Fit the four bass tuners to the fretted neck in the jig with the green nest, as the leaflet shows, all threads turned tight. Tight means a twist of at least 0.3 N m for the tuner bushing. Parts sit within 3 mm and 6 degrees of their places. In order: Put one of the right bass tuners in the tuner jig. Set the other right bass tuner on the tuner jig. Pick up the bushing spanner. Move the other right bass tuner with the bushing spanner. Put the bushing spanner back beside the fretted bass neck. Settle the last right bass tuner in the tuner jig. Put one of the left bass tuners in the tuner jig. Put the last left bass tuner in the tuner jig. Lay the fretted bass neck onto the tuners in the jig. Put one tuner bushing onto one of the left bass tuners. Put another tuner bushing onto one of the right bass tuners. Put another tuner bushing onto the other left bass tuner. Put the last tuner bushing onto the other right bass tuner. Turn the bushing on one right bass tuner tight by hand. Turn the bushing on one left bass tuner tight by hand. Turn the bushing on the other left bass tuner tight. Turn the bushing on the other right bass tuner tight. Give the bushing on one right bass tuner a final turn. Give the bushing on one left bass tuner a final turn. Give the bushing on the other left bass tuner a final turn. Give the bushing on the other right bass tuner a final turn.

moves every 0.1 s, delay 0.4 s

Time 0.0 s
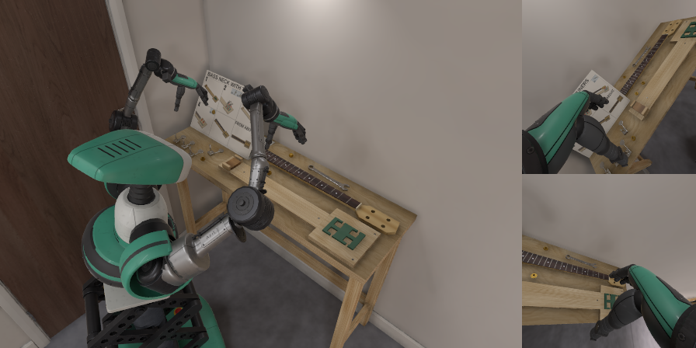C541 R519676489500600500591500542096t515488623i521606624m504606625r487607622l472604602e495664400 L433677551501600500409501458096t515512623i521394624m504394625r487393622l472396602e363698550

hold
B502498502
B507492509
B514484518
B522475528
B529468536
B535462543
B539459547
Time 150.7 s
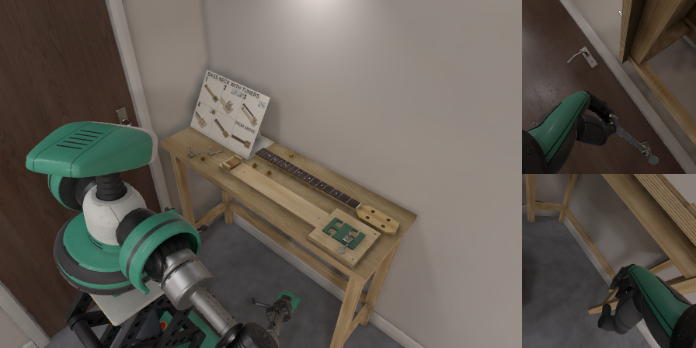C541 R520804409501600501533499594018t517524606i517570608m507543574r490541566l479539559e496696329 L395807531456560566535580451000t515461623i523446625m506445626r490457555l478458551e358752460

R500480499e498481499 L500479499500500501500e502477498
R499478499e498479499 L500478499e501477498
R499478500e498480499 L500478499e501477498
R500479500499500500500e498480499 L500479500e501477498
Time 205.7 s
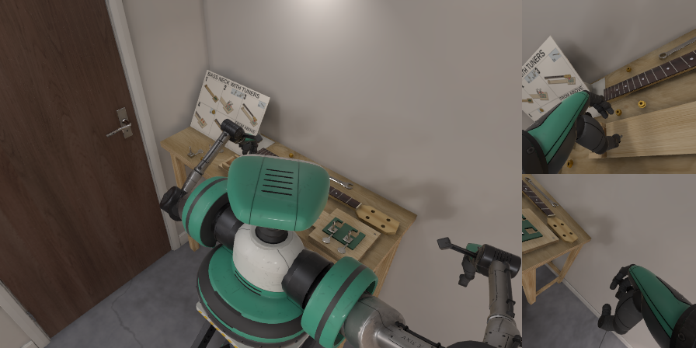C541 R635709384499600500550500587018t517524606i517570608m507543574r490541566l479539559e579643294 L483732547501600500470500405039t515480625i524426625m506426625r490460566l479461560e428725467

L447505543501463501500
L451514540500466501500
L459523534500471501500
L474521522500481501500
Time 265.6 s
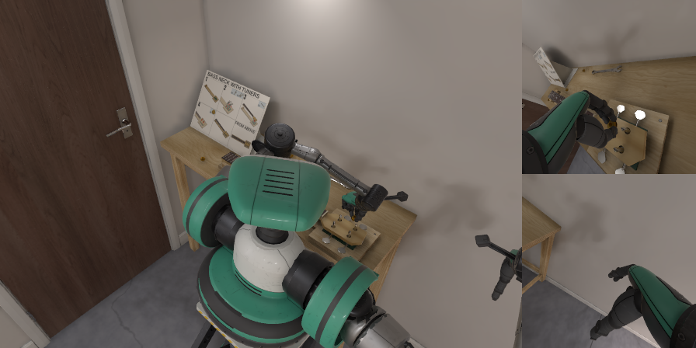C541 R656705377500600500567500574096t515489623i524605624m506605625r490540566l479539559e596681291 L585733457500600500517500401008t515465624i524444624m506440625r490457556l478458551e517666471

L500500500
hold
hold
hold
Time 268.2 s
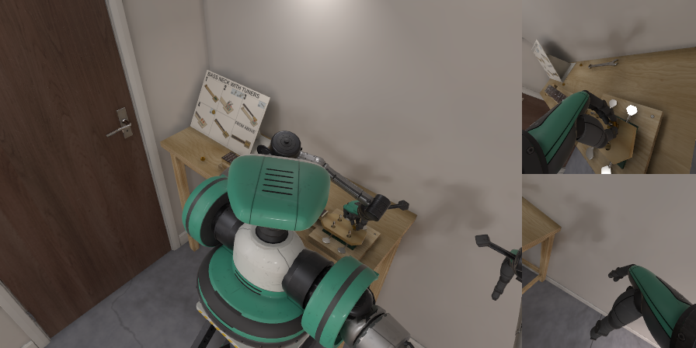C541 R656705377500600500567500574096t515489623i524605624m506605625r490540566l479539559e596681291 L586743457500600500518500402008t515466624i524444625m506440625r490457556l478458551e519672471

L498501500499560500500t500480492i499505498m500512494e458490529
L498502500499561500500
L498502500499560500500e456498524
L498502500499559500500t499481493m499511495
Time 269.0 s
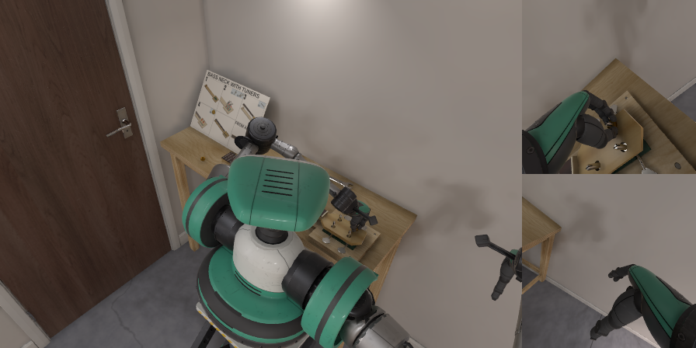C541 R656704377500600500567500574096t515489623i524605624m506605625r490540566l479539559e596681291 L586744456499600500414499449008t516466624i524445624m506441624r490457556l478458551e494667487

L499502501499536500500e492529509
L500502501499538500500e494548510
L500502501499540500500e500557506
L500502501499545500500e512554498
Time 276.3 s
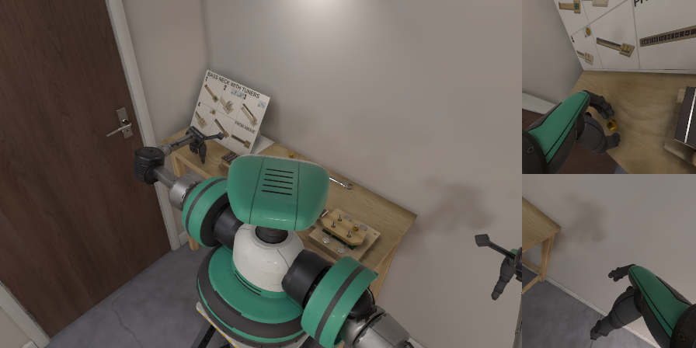C541 R656705377500600500567500574096t515489623i524605624m506605625r490540566l479539559e596681291 L434756571500600501519501402035t515478624i523429625m506428625r490460566l478460559e411684469

hold
L499500500i501499500
L499498500t501502500
L499497500
Lt500501500i500501500
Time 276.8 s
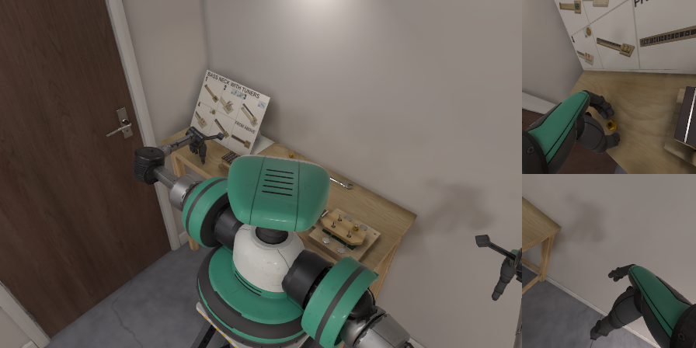C541 R656705377500600500567500574096t515489623i524605624m506605625r490540566l479539559e596681291 L434756570501600501519501402034t515477624i523428625m506428625r490460566l478460559e411684469

hold
hold
Lt500499500
Lt500494500i500505500m500505500
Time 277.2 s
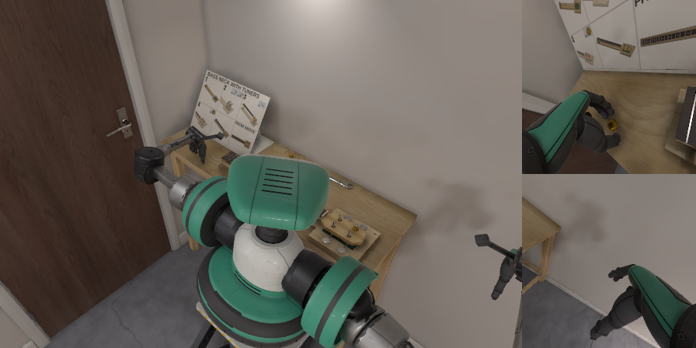C541 R656705377500600500567500574096t515489623i524605624m506605625r490540566l479539559e596681291 L434756570500600500519500402036t515479624i524427625m506428625r490460566l478460559e411684469

hold
Lt500495500
Lt500495500i500505500m500505500
Lt500495500m500505500
Lt500495500i500505500
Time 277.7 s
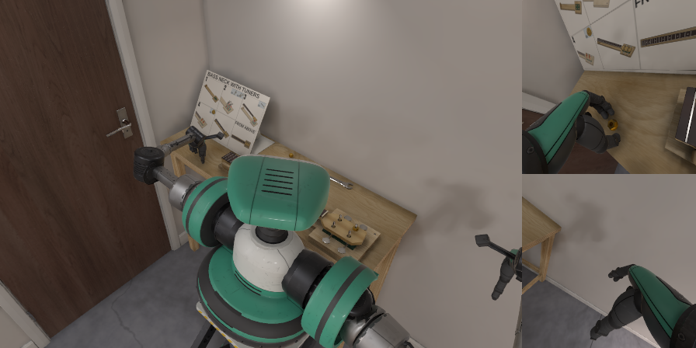C541 R656705377500600500567500574096t515489623i524605624m506605625r490540566l479539559e596681291 L434756570500600500519500402031t515476625i524430625m506430625r490460566l478460559e411684468

Lt500495500i499505500m500505500
Lt500495500i499505500m500505500
Lt499500500i499500500m500505500
Lt500494498i500502499m500501499
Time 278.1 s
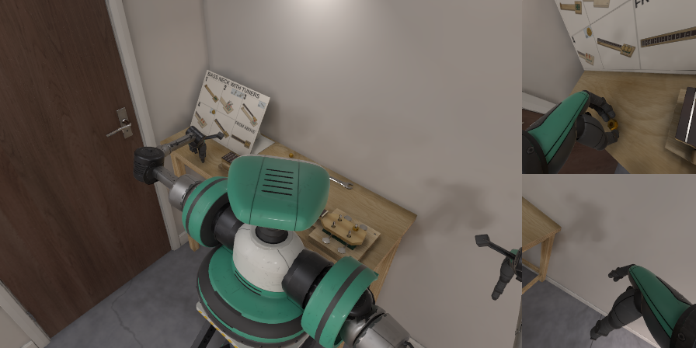C541 R656705377500600500567500574096t515489623i524605624m506605625r490540566l479539559e596681291 L434756570500600500519500402018t515470625i524437625m506436625r490460566l478460559e411684468

Lt501491497i500503499m500501498r500500498l501500499
Lt501490497i500505499m500502498r500500497l501500498
Lm500504499
Lt500493498r500500497l500500498
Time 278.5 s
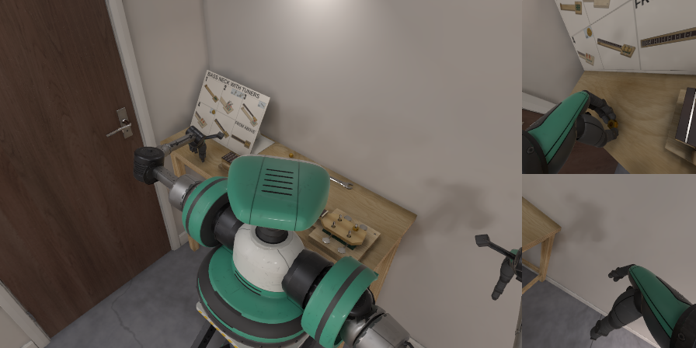C541 R656705377500600500567500574096t515489623i524605624m506605625r490540566l479539559e596681291 L434755570500600500519500402014t515469625i523439625m506440626r490460566l478460559e411684468

Lr500499498l500500498
Li499505498r500499498
Lt501491498
Lt501490497i498506498m500504498r500499499
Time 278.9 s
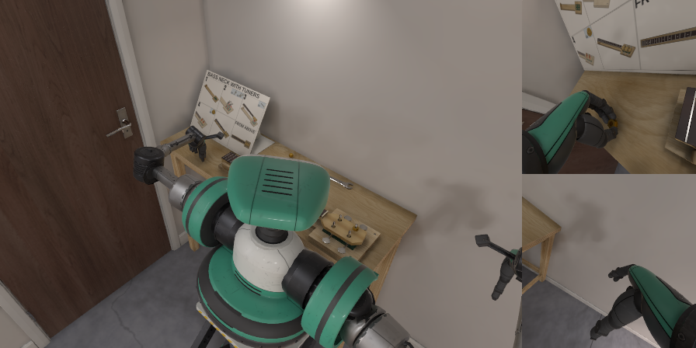C541 R656705377500600500567500574096t515489623i524605624m506605625r490540566l479539559e596681291 L434755570500600500519500402012t515466624i524439626m506439625r490460563l479460557e411684468

Lt502489497m500505498r500499498l500499499
Lt502488496i498507498
Lt502487496i499508498m500505498l500499499
Lt502486495m500506498l500500499
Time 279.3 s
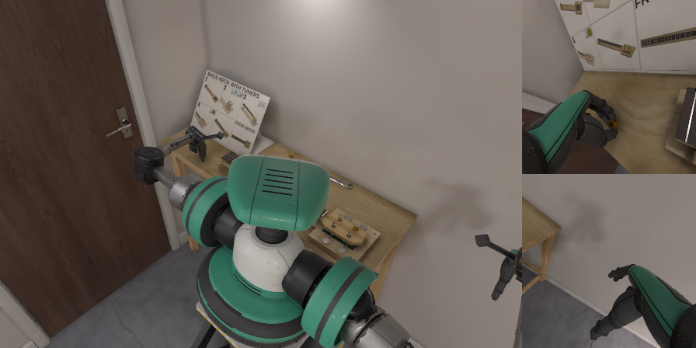C541 R656705377500600500567500574096t515489623i524605624m506605625r490540566l479539559e596681291 L434755570500600500519500402011t515466624i524440625m506440625r490459561l479460555e411684468

Lt502485495i499509497r500500499
hold
Lt502483494i498510496m499508496r499499498l500499498
L500498500
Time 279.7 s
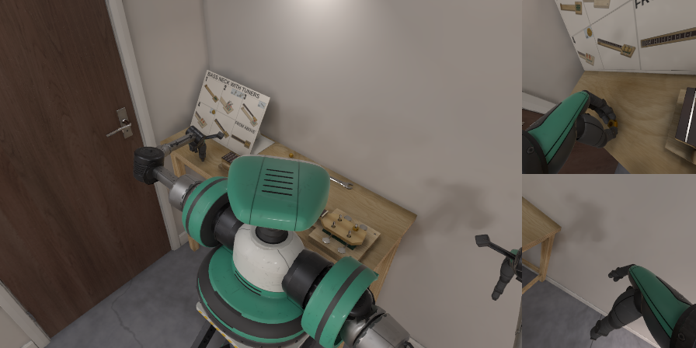C541 R656705377500600500567500574096t515489623i524605624m506605625r490540566l479539559e596681291 L434755570500600500519500402010t515465624i524440626m506440625r490458560l478459554e411684468

L500482500t503481493i497511496m499509496r500499498
L501463499
L508451493e491499490
L517452485
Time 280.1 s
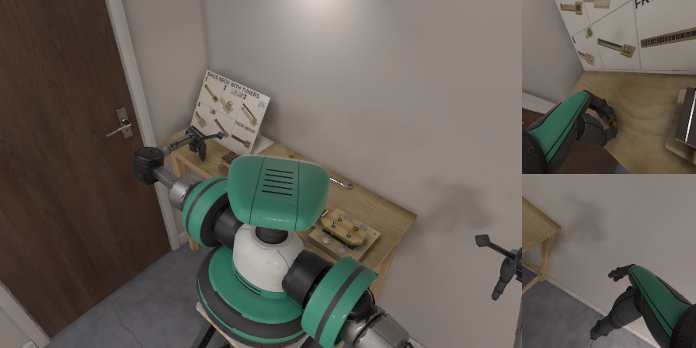C541 R656705377500600500567500574096t515489623i524605624m506605625r490540566l479539559e596681291 L434755570500600500519500402009t515465624i524441625m506440625r490458558l478459553e411684468

L532464473
L545478463
L552490457
L554496455
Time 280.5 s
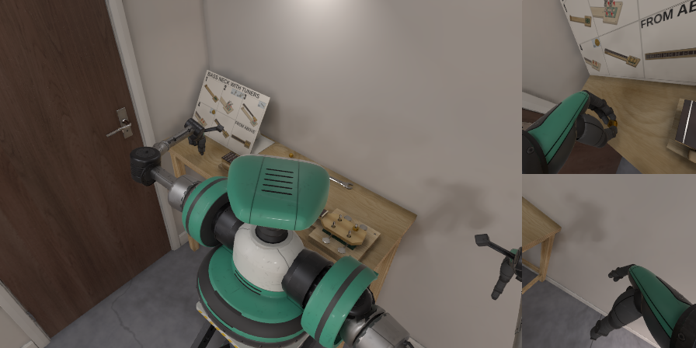C541 R656705377500600500567500574096t515489623i524605624m506605625r490540566l479539559e596681291 L437739568500600501519501402009t515464624i523441625m505440625r490457557l478458552e408683465

L555500454
L555501454e503504506
L555501454
L555500454
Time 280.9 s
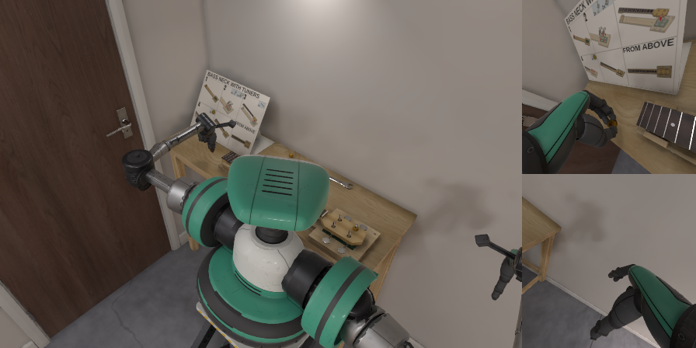C541 R656705377500600500567500574096t515489623i524605624m506605625r490540566l479539559e596681291 L453733554500600501519501402009t515464624i523441625m505440625r490457557l478458552e405682461

L554502453
L555501454
L555500454
L555501454
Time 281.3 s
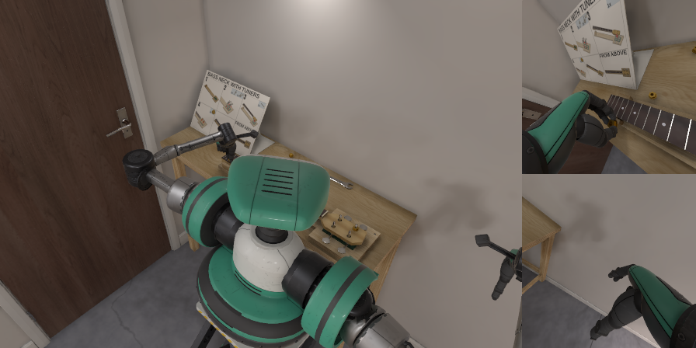C541 R656704377500600500567500574096t515489623i524605624m506605625r490540566l479539559e596681291 L475733536500600501519501402009t515464624i523441625m505440625r490457557l478458552e408683465

L555501454
L555501454
L554500454e561506533
L554500454e566505529
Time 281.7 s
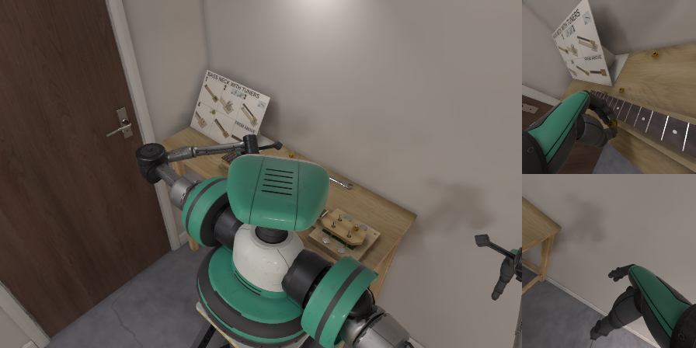C541 R656705377500600500567500574096t515489623i524605624m506605625r490540566l479539559e596681291 L496733518500600501519501402009t515464624i523441625m505440625r490457557l478458552e419684476

L554499454e574502522
L554500454e576491515
L554500454e577476507
L553500455e576465498
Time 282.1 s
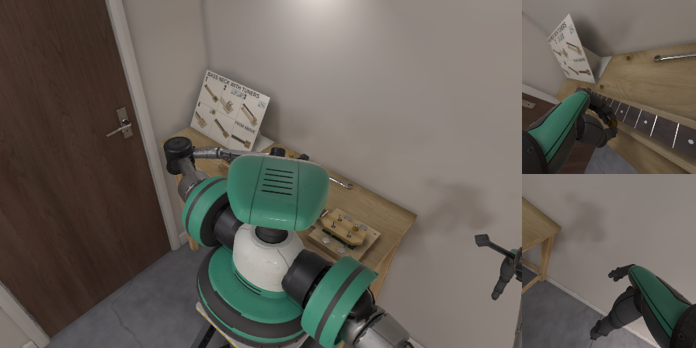C541 R656705377500600500567500574096t515489623i524605624m506605625r490540566l479539559e596682291 L518733499500600500519500402009t516464624i523441625m505440625r490457557l478458552e442687490

L554499455e575460488
L553499455500500500500e574459477
L553499454t501482494i498511496r499500499l500500499e571460467
L553499455e565463458
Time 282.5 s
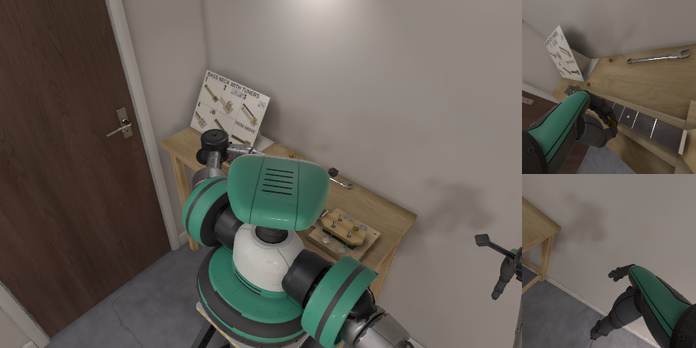C541 R656705377500600500567500574096t515489623i524605624m506605625r490540566l479539559e596681291 L540733481500600500519500402009t516464624i523441625m505440625r490457557l478458552e474679494

L551499457e558479457
L546499461500501499500e547495463
L531500473
L516499486i498512496m500510495
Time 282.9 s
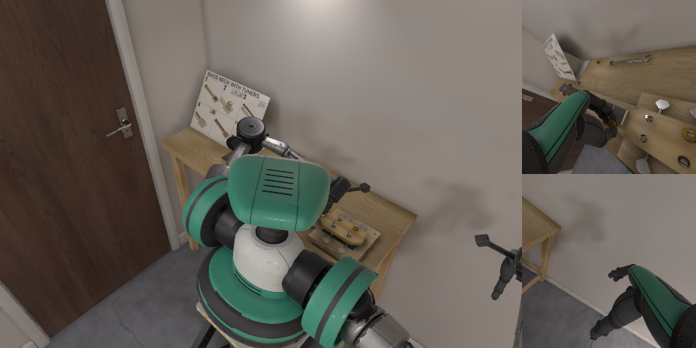C541 R656705377500600500567500574096t515489623i524605624m506605625r490540566l479539559e596681291 L565733461499600500519501402009t515464624i524441625m505440625r490457556l478458551e503664481

hold
hold
hold
L500500500
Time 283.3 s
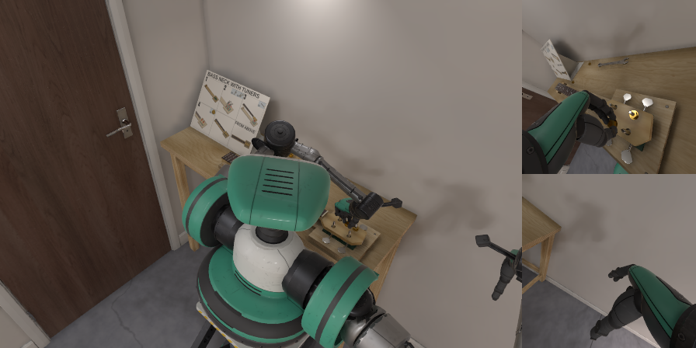C541 R656705377500600500567500574096t515489623i524605624m506605625r490540566l479539559e596681291 L579733449499600501519501402009t515464624i524441625m505440625r489457556l478458551e517663470

hold
hold
hold
hold
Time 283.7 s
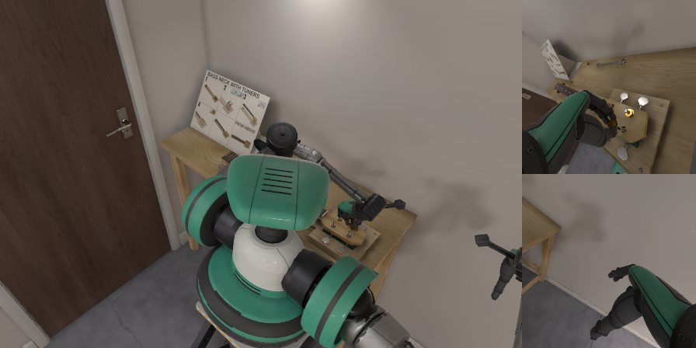C541 R656705377500600500567500574096t515489623i524605624m506605625r490540566l479539559e596681291 L579733449500600500519500402008t515465624i524442625m505440625r489457556l478458551e517663470

hold
L500503498
L500507497
L499508497
L499507499
L500506500
L500506500
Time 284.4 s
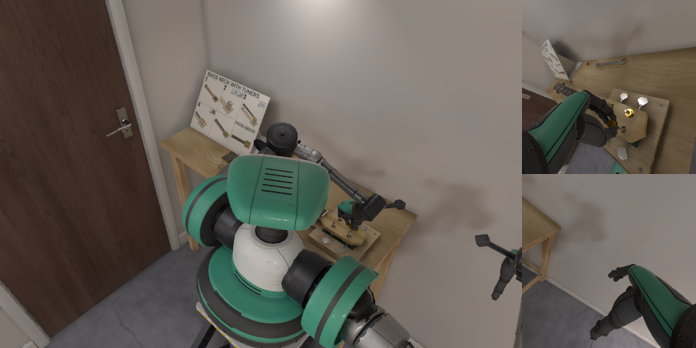C541 R656705377500600500567500574096t515489623i524605624m506605625r490540566l479539559e596681291 L579734449500600500518500402008t515465624i524442625m505440625r489457556l478458551e517664470

L500504500
hold
hold
hold
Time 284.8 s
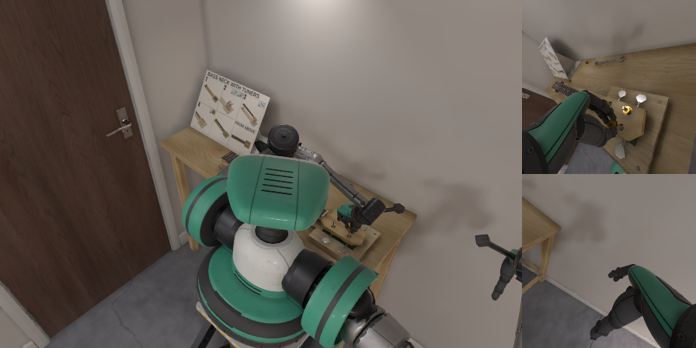C541 R656705377500600500567500574096t515489623i524605624m506605625r490540566l479539559e596681291 L579737448500600500519500402008t515465624i524442625m505440625r489457556l478458551e518665470

hold
hold
L499499499
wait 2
Lt502481493m501511495
hold
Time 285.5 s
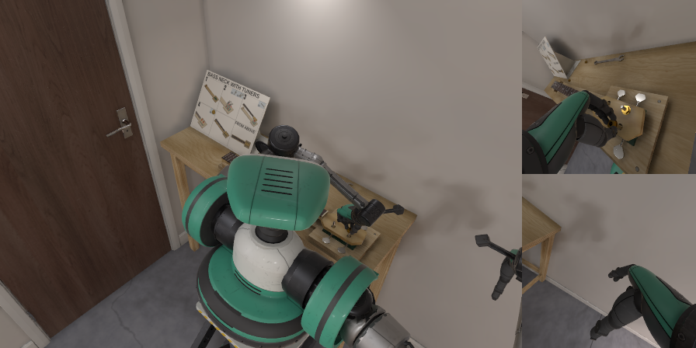C541 R656705377500600500567500574096t515489623i524605624m506605625r490540566l479539559e596681291 L579738448500600500518500402008t515465624i524442625m505440625r489457556l478458551e518665470

hold
L500505500
L500510500
L500513500
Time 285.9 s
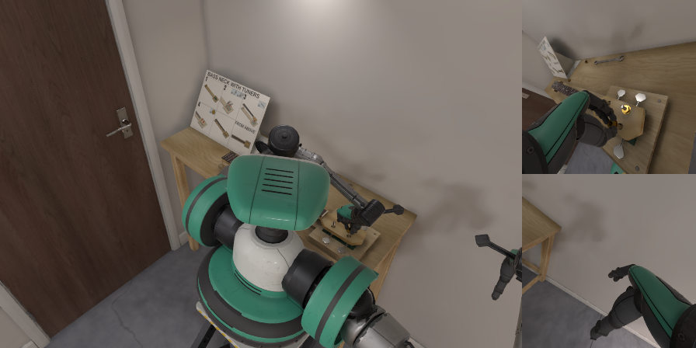C541 R656705377500600500567500574096t515489623i524605624m506605625r490540566l479539559e596681291 L578738448500600500519500402008t515464624i524443625m506440626r489457556l478458551e518665470

L500512500
L500511500
L499508500499504500500t504481493m499512494
L499505500499523500500e490493508
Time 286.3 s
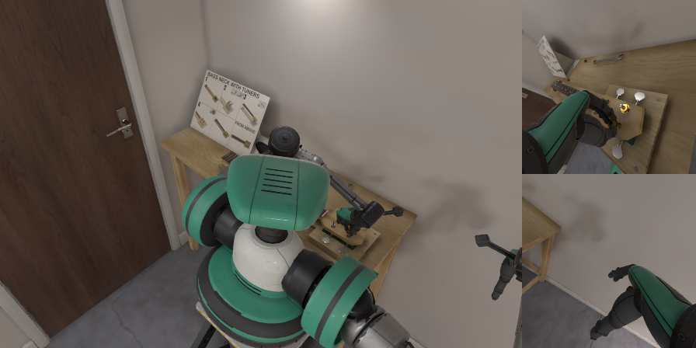C541 R656705377500600500567500574096t515489623i524605624m506605625r490540566l479539559e596681291 L579741448500600500519500402008t514464624i524443625m507439626r489457556l478458551e518667470

L499502500499544500500e477484517
L499501500499557500500
L499501500499560500500e460489527
L499501500499560500500
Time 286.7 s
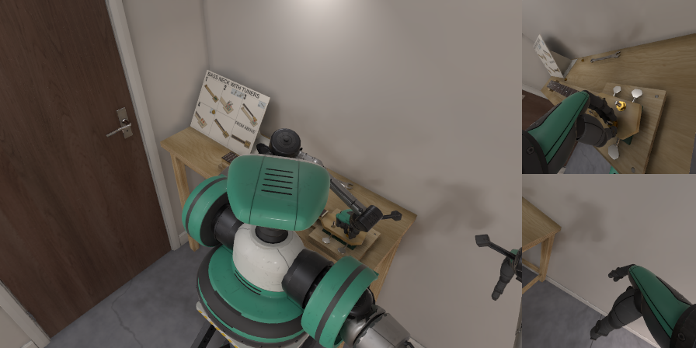C541 R656705377500600500567500574096t515489623i524605624m506605625r490540566l479539559e596681291 L579744448500600500499500400008t516465624i524443625m506440625r489457556l478458551e517668471

L499501500499560500500e454494524
L499501500499559500500
L499501500499557500500e462498515
L499502500499548500500e475494507
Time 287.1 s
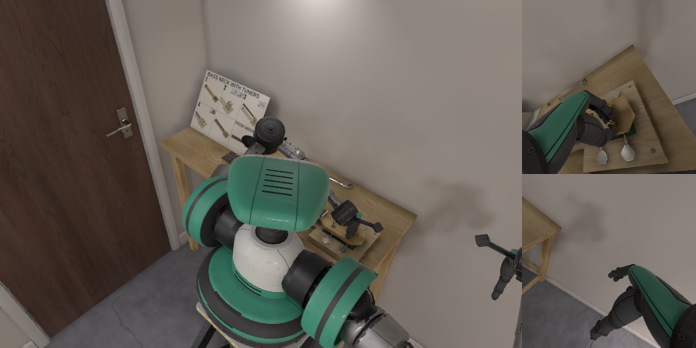C541 R656704377500600500567500574096t515489623i524605624m506605625r490540566l479539559e596681291 L579744448499600500434500425008t516465624i524443625m506440625r489457556l478458551e502662481

L499502500499539500500e489488499
L499501500499533500500
L499501500499531500500
L500501500499530500500e494528511
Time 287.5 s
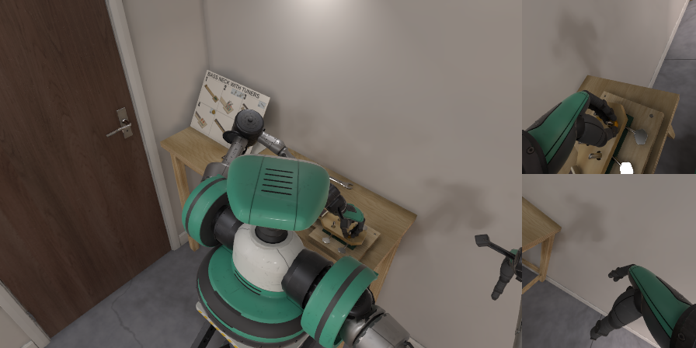C541 R656705377500600500567500574096t515489623i524605624m506605625r490540566l479539559e596681291 L578744449499600501400499492008t516465624i524443625m506441625r489457556l478458551e488660487

L500501499499531500500e491546516
L500501499499532500500e494555514
L500501499499537500500e503557507
L500501499499547501500e516557499
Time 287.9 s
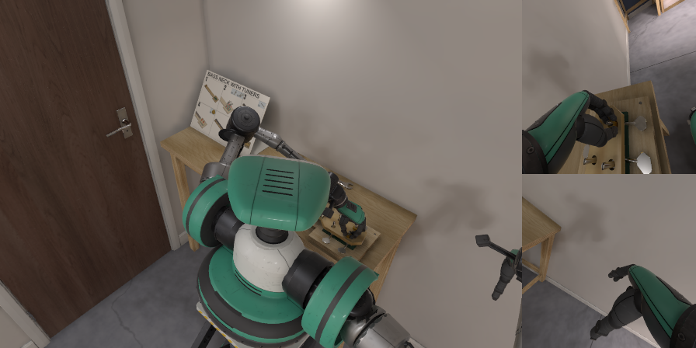C541 R656705377500600500567500574096t515489623i524605624m506605625r490540566l479539559e596681291 L579744449500600501408499540008t516465624i524443625m506441625r489457556l478458551e486662488

L500501500499555501500
L500501499499559500500
L501500499499552500500t501479492
L500500499499531501500
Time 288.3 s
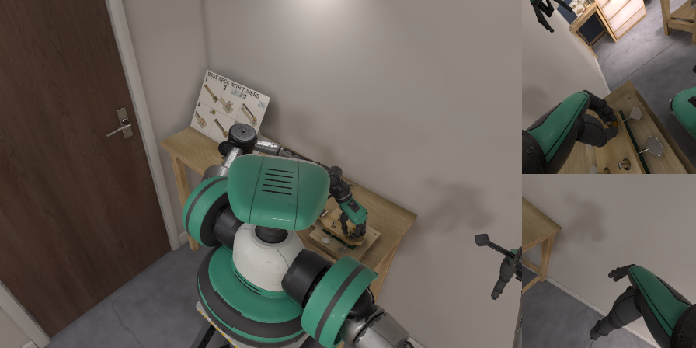C541 R656704377500600500567500574096t515489623i524605624m506605625r490540566l479539559e596681291 L578744449500600501436499577008t516465624i524443625m506441625r489457556l478458551e486684492

L500500499
hold
L500500499500500500500
Lt499479492
